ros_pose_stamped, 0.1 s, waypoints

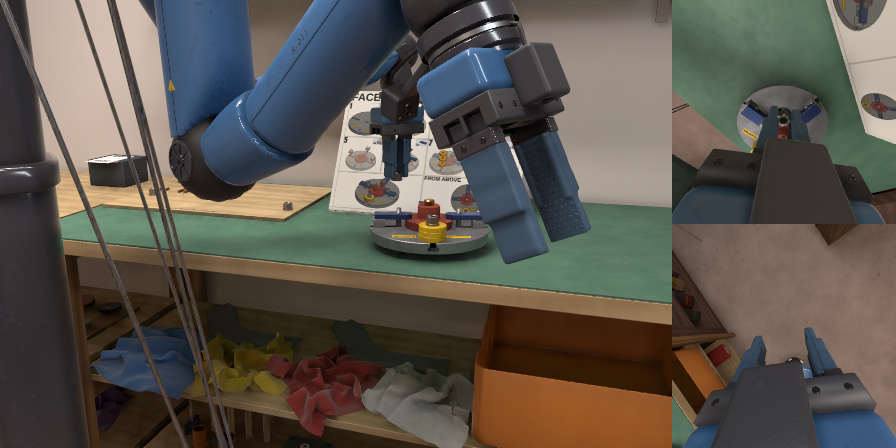R 195 -574 226, 14 -44 -89, -95 -31 0, 57. L 553 123 127, 0 0 -100, 100 0 0, 18. Base. Camera -117 -852 337, 46 85 -26, 88 -48 -1
right_pose: {position: {x: 0.1953, y: -0.5737, z: 0.2256}, orientation: {x: 0.786, y: -0.572, z: 0.191, w: 0.138}}
right_gripper: {position: 0.0570}
left_pose: {position: {x: 0.5533, y: 0.1231, z: 0.1271}, orientation: {x: -0.707, y: -0.707, z: 0.000, w: 0.000}}
left_gripper: {position: 0.0182}
base: {forward: 0.0000, left: 0.0000, turn_left: 0.000}

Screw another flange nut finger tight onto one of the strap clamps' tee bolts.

right_pose: {position: {x: 0.1955, y: -0.5744, z: 0.2263}, orientation: {x: 0.785, y: -0.573, z: 0.189, w: 0.138}}
left_pose: {position: {x: 0.5833, y: 0.0617, z: 0.1380}, orientation: {x: -0.582, y: -0.813, z: 0.000, w: 0.000}}
left_gripper: {position: 0.0005}
